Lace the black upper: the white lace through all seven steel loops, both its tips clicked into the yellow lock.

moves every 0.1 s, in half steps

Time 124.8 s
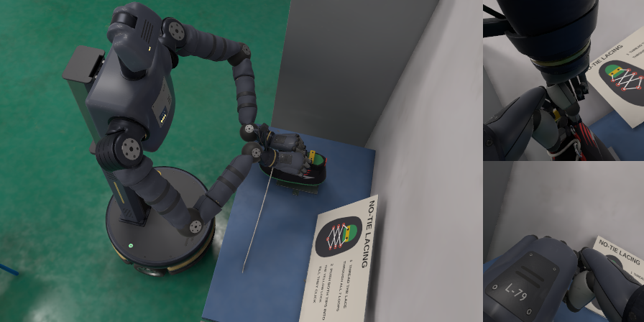C561 R570873453550586510586453479000t518537607i519553609m506544574r490540566l478539559e473857392 L571871458574560469444580521000t517463606i519448608m506455563r490457556l478458551e511845557

Rt500502498i500497497m500500497r500500497l501500497
Rt500503499
Ri500497499m500500497r500500497
Rt500503499m500500497r500500497l500500498
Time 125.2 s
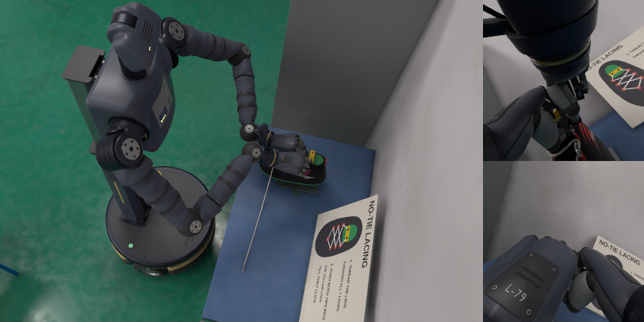C561 R570873453550586510586453479000t518537606i519552607m506544571r490540562l479539556e473857392 L571871458574560469444580521000t517463606i519448608m506455563r490457556l478458551e511845557

Ri501496499m500500497l500500498
Rt501505498i501495498m500500497r500500497l500500498 Lt500496498i501504498
Rt501506497i501494497m500500497r500500497l500501498 Lt500499499i500501499
Rt501507497i501493496m500500497l500501498 Lt500501500i500499500
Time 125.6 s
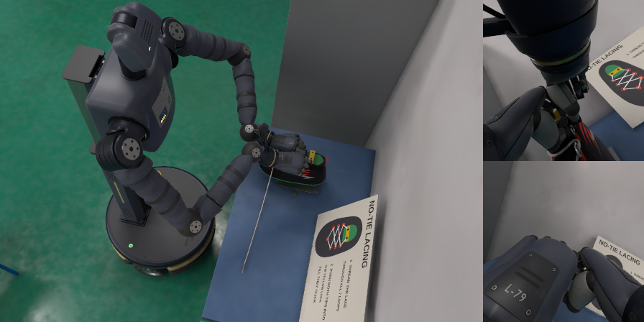C561 R570873453550586510586453479000t518537606i519552608m506544567r490540559l479540554e473857392 L571871458574560469444580521000t517463606i519447608m506455563r490457556l478458551e511845557

Rm500500497r500501498l500501498 Lt500502500i500498500
Rt501508496m500500497l500501498 Lt500504500i499496500
Ri502493496m500501498r500501499 Lt500505501i499495500
Rm500501498r499501499l500501499 Lt500503501i499492500m500501505r500502503l501502502
